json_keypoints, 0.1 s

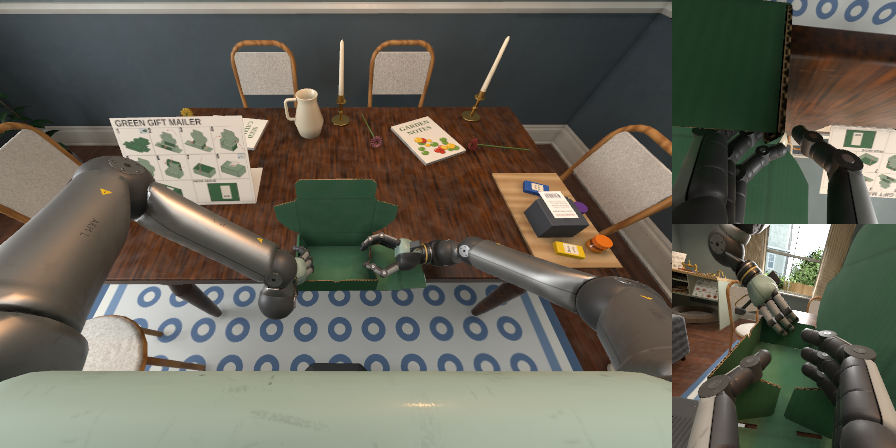R 466 -89 849, -5 100 0, 96 5 26, 34, tips 0 -24 144, 23 28 146, 0 27 146, -23 28 146. L 476 122 829, 77 1 -64, -1 100 0, 23, tips 0 18 144, 23 -27 146, 0 -22 147, -23 -3 141. Base. Head 0 55. Camera 125 0 1498, 57 0 -82, 0 -100 0
{"right": {"points": [471.4, -208.9, 849.3, 439.9, -90.3, 842.4, 491.5, -87.9, 856.4], "thumb": [0.0, -23.9, 144.1], "index": [23.0, 27.7, 146.5], "middle": [0.0, 27.3, 146.2], "ring": [-23.0, 27.7, 146.3]}, "left": {"points": [383.7, 121.3, 905.9, 476.1, 143.3, 829.4, 476.4, 100.6, 829.5], "thumb": [0.0, 18.1, 144.3], "index": [23.0, -27.3, 146.3], "middle": [0.0, -22.3, 147.1], "ring": [-23.0, -2.8, 140.7]}, "base": [0.0, 0.0, 0.000], "head": [0.001, 0.960]}

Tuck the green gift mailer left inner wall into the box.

{"right": {"points": [469.3, -210.2, 841.1, 436.0, -91.5, 833.9, 491.7, -89.1, 849.3], "thumb": [0.0, -28.5, 144.9], "index": [23.0, 27.1, 146.4], "middle": [0.0, 27.0, 145.9], "ring": [-23.0, 27.1, 146.3]}, "left": {"points": [384.1, 119.9, 904.1, 476.2, 134.8, 827.4, 476.4, 106.0, 827.4], "thumb": [0.0, 19.2, 144.2], "index": [23.0, -27.2, 146.5], "middle": [0.0, -17.8, 146.1], "ring": [-23.0, -28.3, 148.7]}, "base": [0.0, -0.2, -0.001], "head": [0.002, 0.959]}
